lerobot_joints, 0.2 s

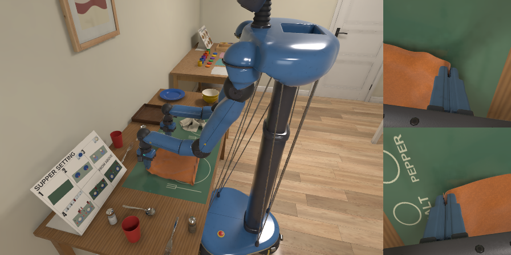R joints -11 13 83 0 -95 -74, 519 -131 800, 3 0 -100, -100 9 -3, 4. L joints -7 17 79 0 -94 -88, 543 158 801, 3 0 -100, 100 -9 3, 3. Torso joints 705. Base. Camera 53 1017 1719, 21 -80 -56, -97 -25 -1
{"right_j1.pos": -11.2, "right_j2.pos": 13.4, "right_j3.pos": 83.1, "right_j4.pos": -0.5, "right_j5.pos": -94.8, "right_j6.pos": -73.9, "right_grip.pos": 4, "left_j1.pos": -7.2, "left_j2.pos": 16.8, "left_j3.pos": 78.6, "left_j4.pos": -0.1, "left_j5.pos": -93.7, "left_j6.pos": -87.7, "left_grip.pos": 3, "t1.pos": 705.4, "forward.pos": 0.0, "left.pos": 0.0, "turn_left.pos": 0.0}

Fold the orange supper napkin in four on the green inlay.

{"right_j1.pos": -11.5, "right_j2.pos": 11.7, "right_j3.pos": 90.6, "right_j4.pos": -1.0, "right_j5.pos": -98.3, "right_j6.pos": -73.2, "right_grip.pos": 0, "left_j1.pos": -7.4, "left_j2.pos": 15.6, "left_j3.pos": 85.4, "left_j4.pos": -0.3, "left_j5.pos": -97.5, "left_j6.pos": -88.0, "left_grip.pos": 0, "t1.pos": 705.6, "forward.pos": -0.1, "left.pos": 0.0, "turn_left.pos": 0.0}
